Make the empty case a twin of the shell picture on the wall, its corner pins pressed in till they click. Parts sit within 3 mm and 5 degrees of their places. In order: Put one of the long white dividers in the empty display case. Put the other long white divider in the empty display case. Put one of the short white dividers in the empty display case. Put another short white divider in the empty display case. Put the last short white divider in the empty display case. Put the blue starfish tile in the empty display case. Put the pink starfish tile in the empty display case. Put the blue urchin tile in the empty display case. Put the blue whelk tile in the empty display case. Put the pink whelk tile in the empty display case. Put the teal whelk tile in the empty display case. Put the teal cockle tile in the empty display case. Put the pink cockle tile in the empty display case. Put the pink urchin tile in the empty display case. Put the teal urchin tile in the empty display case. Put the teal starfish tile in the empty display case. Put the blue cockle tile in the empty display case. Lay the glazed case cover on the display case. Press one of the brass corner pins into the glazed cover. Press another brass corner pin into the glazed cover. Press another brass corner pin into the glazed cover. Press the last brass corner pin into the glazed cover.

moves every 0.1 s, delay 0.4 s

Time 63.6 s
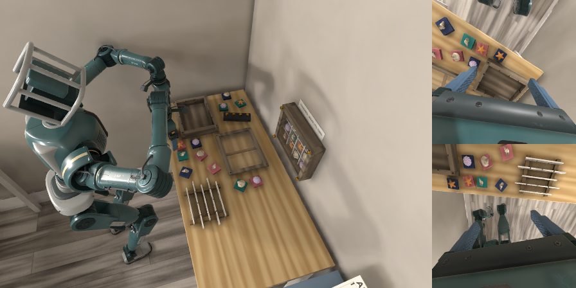C552 R449718429499600501556501417110e453676354 L432734501500600500444500583110e368692537

hold
L501505498
L502513494
L504523489
L506533486
L507538483
L507539483
L506534485
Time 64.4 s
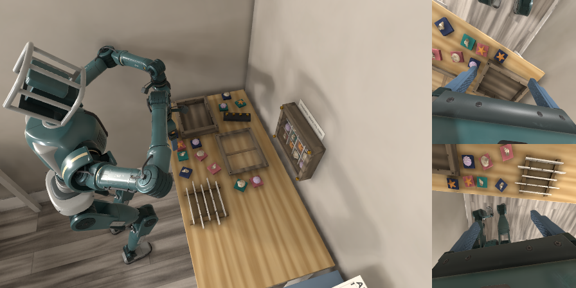C552 R449718429499600501556501417110e453676354 L433739499500600500444500583110e370694536

L505525489
L503515493
hold
hold
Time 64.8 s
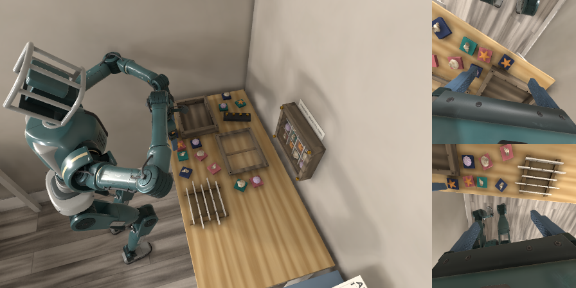C552 R449718429499600501556501417110e453676354 L436754492499600500444499583110e374702534

hold
hold
hold
L500500500 B501499499
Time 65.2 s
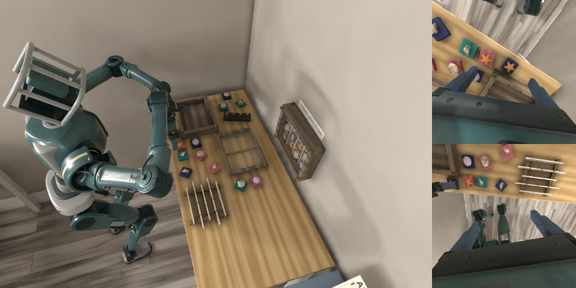C552 R449718429499600501556501417110e453676354 L437758490500600500444500583110e375704533

B502495496
B505490492
B508484488
B510479485
B512475481
B514471478
B516467475
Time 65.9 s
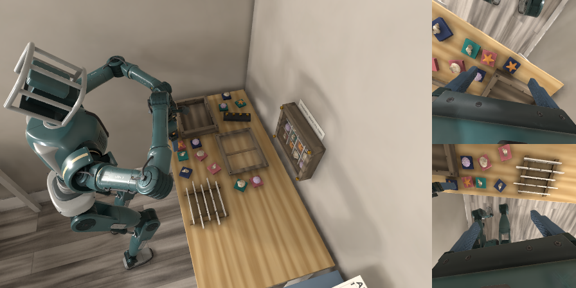C552 R453718424499600501555501416110e455676350 L442758487500600500445500584110e381704530

B517465473
B518463472
B518462471
B518460470
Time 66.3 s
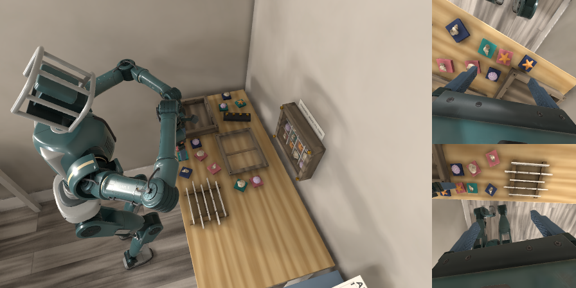C552 R462718413499600501550501414110e462676337 L455758476500600500450500586110e399704521

B518461470
B518462471
B518463472
B517465474
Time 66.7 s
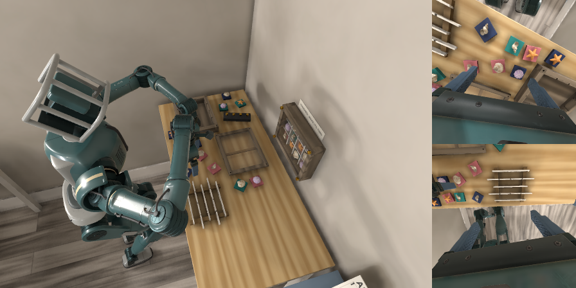C552 R478718392499600501542501409110e469676318 L476758455500600500458500591110e422704507

B515469476
B513473479
B511477482
B509481486
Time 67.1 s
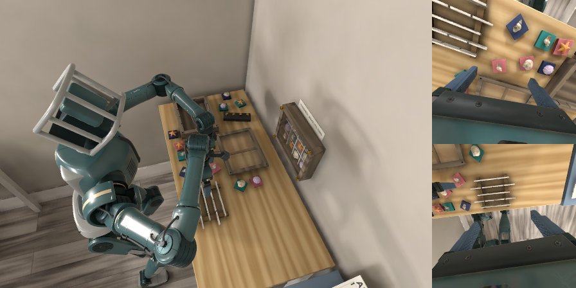C552 R490718373499600501534501406110e475676299 L493758436500600500465500594110e444704492

B507486489
B505491493
hold
hold
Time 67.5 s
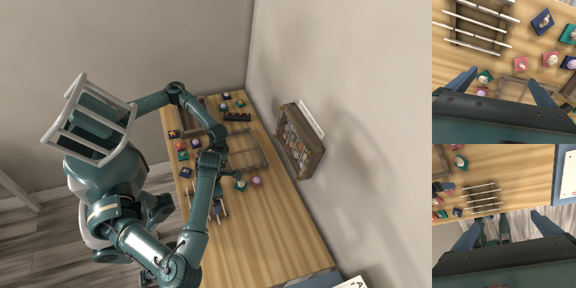C552 R496718360499600501530501405110e478676287 L503758423500600500470499595110e457704481

hold
hold
hold
L498503496500493500460
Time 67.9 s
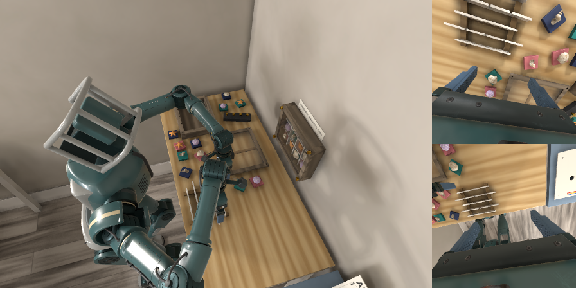C552 R498718356499600501528501404110e479676284 L506758419500600500472499596110e460704478

L496507492500484500460
L494512487500474500460
L492515484500468500460
L491516482500464500460
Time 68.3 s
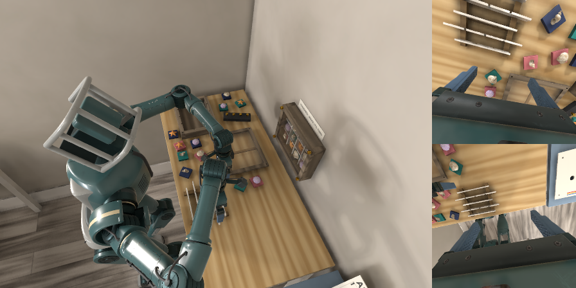C552 R498718356499600501528501404110e479676284 L505758419500600500468500595105e460704478

L491516482500463500460
L491516482499463500460
L490516482499463500464
L491516482500463500500
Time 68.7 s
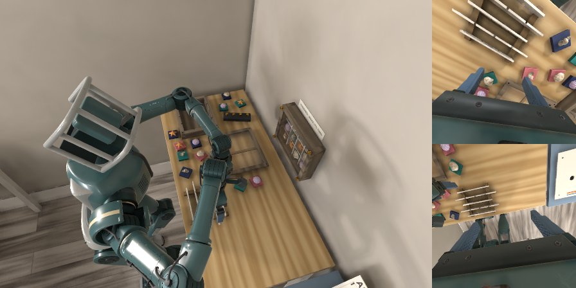C552 R498718356499600501528501404110e479676284 L503763413500600501437499578073e462707475

L491516482500463500500
L491516482500463500500
L492516483500465500500
L493516487500473500500
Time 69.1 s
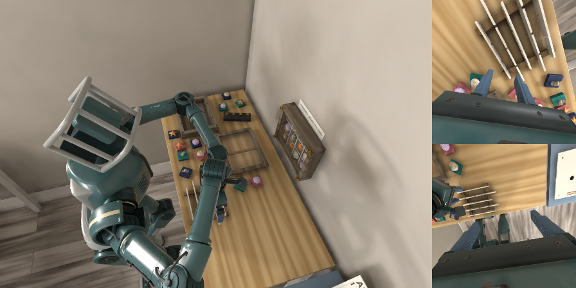C552 R498718356499600501528501404110e479676284 L499771405500600500404500528033e464710471

L496516492499483500500
L498510496499492500500
hold
hold
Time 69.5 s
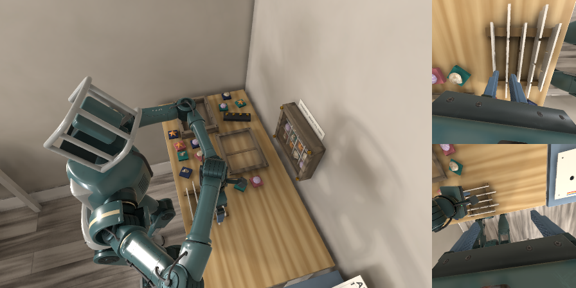C552 R498718356499600501528501404110e479676284 L496777398500600501402500481024e465714466

hold
hold
hold
hold
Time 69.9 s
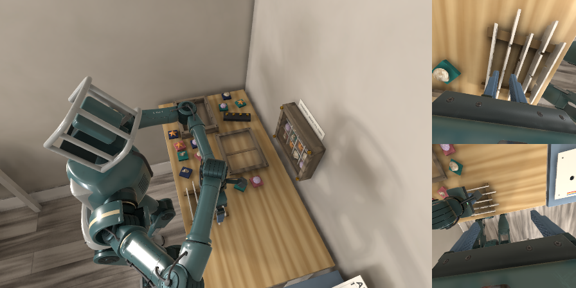C552 R498718356499600501528501404110e479676284 L495780397500600500403500474024e465716465

L500508500
L500517500
L500523500
L500522500
L500517500
L500512500
L500506500
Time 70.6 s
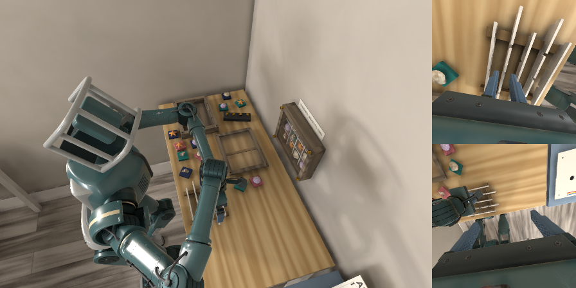C552 R498718356499600501528501404110e479676284 L495786397500600500403500474024e465719465

hold
hold
L500500499500500500476
hold
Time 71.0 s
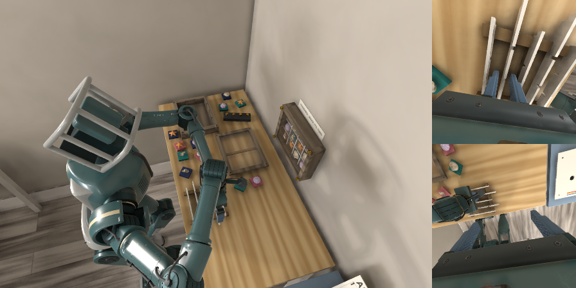C552 R498718356499600501528501404110e479676284 L495791397500600500403500474024e465722464

L500500500
hold
hold
hold
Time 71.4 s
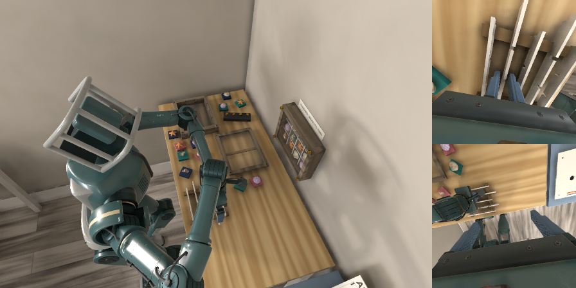C552 R498718356499600501528501404110e479676284 L495791397500600500403500474010e465722464

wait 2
L500488500
L500474501500499500500
L498462509500494499500
L495460519500487500500
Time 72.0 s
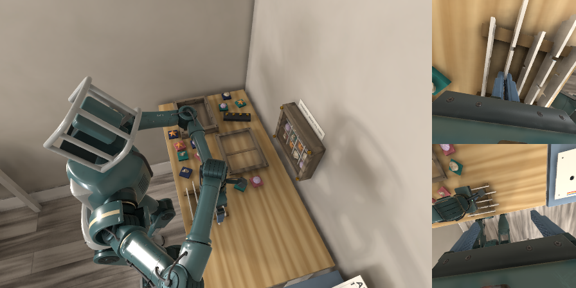C552 R498718356499600501528501404110e479676284 L495791397500600500403500474005e465722464

L492472532500478500500
L490488541500472500500
L488499546500469500500e479495539
L488500547500468500500
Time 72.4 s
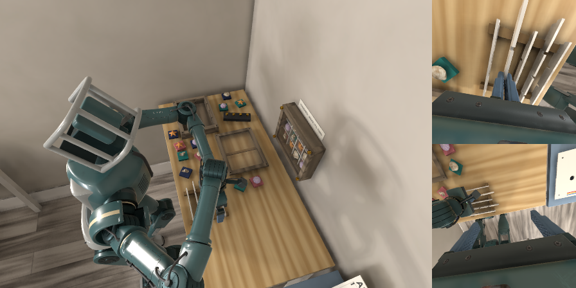C552 R498718356499600501528501404110e479676284 L494778401501600500406501466005e464715469

L488500547500468500500
L488500546500468499500
L488501546500468499500
L488501547499468500500
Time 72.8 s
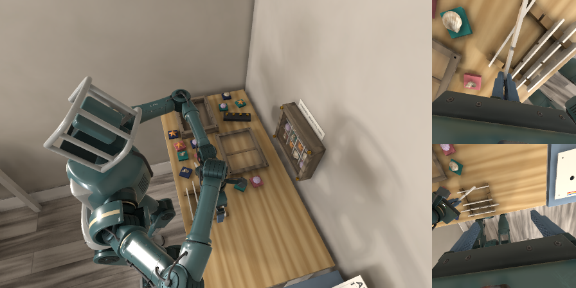C552 R498718356499600501528501404110e479676284 L489775421502600500433501426005e455712485

L489500547499469500500
L489500547499469499500
L488500546499468499500
L488500546499468500500
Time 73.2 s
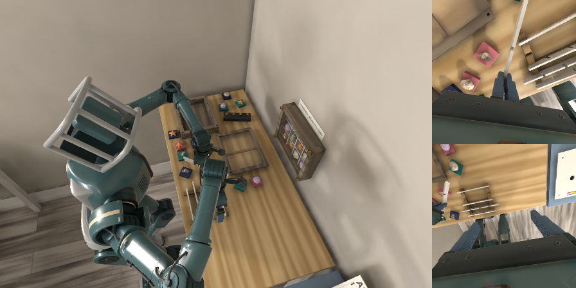C552 R498718356499600501528501404110e479676284 L484775438503600500467501405005e441712500

L489500546499468500500e460495519
L489501547499469499500
L489500547499469499500
L488500547499469499500
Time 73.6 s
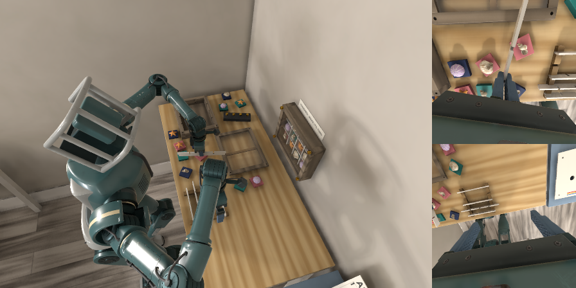C552 R498718356499600501528501404110e479676284 L479775457505600500513499401005e424712511

L489500547499468499500
L489500547498468499500
L488500546498468499500
L488500547498468499500
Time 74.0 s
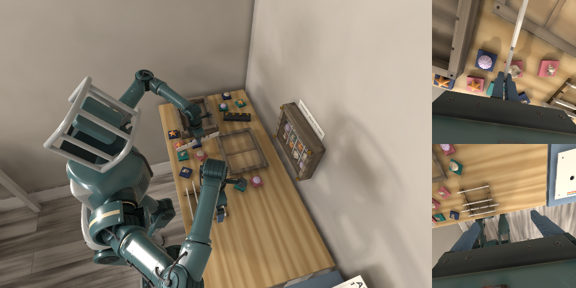C552 R498718356499600501528501404110e479676284 L474775477506600500555497417005e408711516

L489500547498469499500
L489500547498469499500
L488500546498469499500
L488500546498468499500
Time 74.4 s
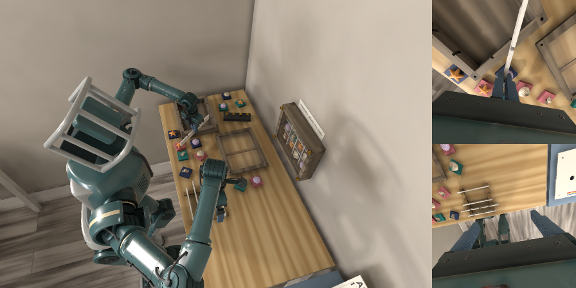C552 R498718356499600501528501404110e479676284 L469775496508600500587494450005e393711518

L489500546498469499500
L490502544498471499500
L491507533498478500500
L494512521499486500500
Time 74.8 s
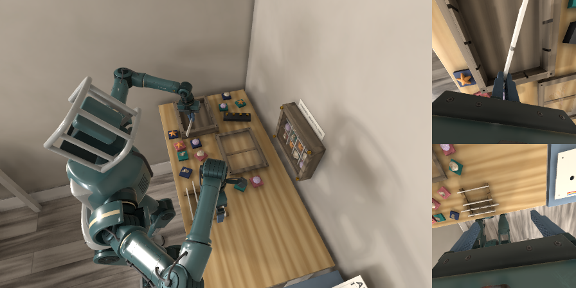C552 R498718356499600501528501404110e479676284 L463775518509600501600491500005e384710517

L498509509500494500500
hold
L500500500500500500500
hold
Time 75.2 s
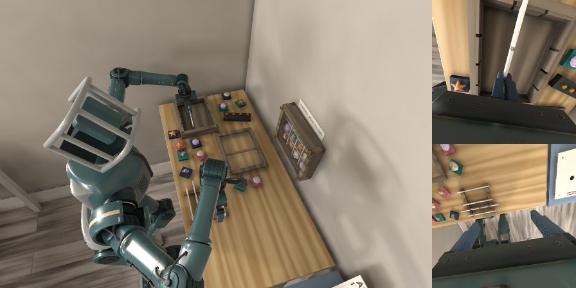C552 R498718356499600501528501404110e479676284 L460777529510600501596491527005e382710517

hold
hold
hold
L501504498
L502508497
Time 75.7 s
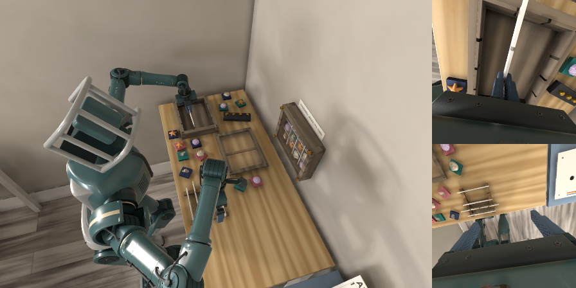C552 R498718356499600501528501404110e479676284 L460778530510600501595491528005e382710517

L501508497499500500500
L501504499
L500502501
L500501502
L499501502501500500500
hold
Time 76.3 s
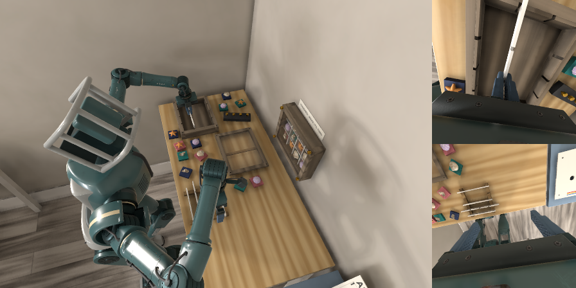C552 R498718356499600501528501404110e479676284 L460781529510600500595491528005e383710517

L499501500502500500500
L500502500502500501500
L500502500502500501500
L500502500
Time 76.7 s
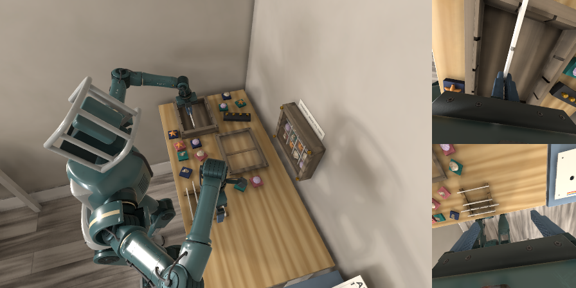C552 R498718356499600501528501404110e479676284 L460781530510600501596491528005e383711517

L500504500
L500506500
L500506500
L500504500
